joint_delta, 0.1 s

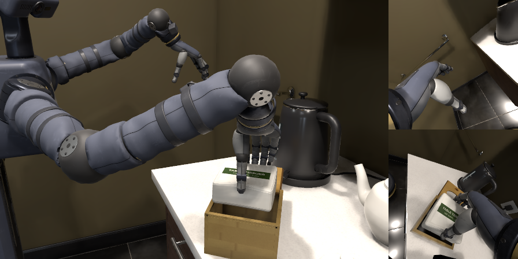R joints 66 68 -20 54 90 -110 -66, 479 -589 1059, 0 1 -100, 61 80 0, 92, tips 16 -7 125, 21 101 125, 4 100 125, -13 98 121, -28 97 106. L joints 106 12 -77 85 69 -97 69, 573 -22 1151, 0 0 -100, -100 0 0, 96, tips 15 12 123, 21 -106 124, 4 -106 125, -13 -107 122, -28 -104 102. Torso joints 650. Camera 192 -1070 1328, 33 89 -31, 94 -35 0

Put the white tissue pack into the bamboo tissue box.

R508498495492493494489485t500508502i500496501m500500500r500497500l500501500
